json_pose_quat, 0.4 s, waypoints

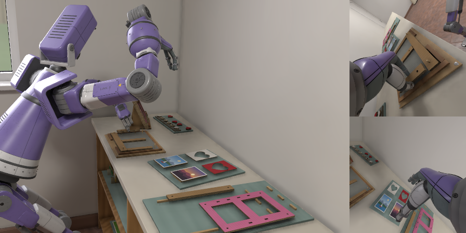R 425 -258 447, 0 0 -100, 100 0 0, 96, tips 15 -12 123, 21 106 124, 4 106 125, -13 107 122. L 514 178 45, 35 -10 -93, 25 97 -1, 11, tips 15 -27 125, 15 -63 126, 7 -44 73, -10 -40 65. Base. Camera -343 -1411 661, 57 77 -29, 81 -58 4
{"right": {"position": [0.425, -0.258, 0.447], "rotation": [0.000, 0.707, 0.707, 0.000], "gripper": 0.096, "thumb": [0.015, -0.012, 0.123], "index": [0.021, 0.106, 0.124], "middle": [0.004, 0.106, 0.125], "ring": [-0.013, 0.107, 0.122]}, "left": {"position": [0.514, 0.178, 0.045], "rotation": [0.181, 0.123, 0.975, -0.026], "gripper": 0.011, "thumb": [0.015, -0.027, 0.125], "index": [0.015, -0.063, 0.126], "middle": [0.007, -0.044, 0.073], "ring": [-0.010, -0.040, 0.065]}, "base": [0.000, 0.000, 0.000]}

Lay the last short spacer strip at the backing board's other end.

{"left": {"position": [0.514, 0.177, 0.042], "rotation": [0.183, 0.118, 0.976, -0.027], "gripper": 0.008, "thumb": [0.015, -0.029, 0.124], "index": [0.015, -0.060, 0.125], "middle": [0.006, -0.043, 0.073]}, "base": [0.001, 0.000, -0.001]}
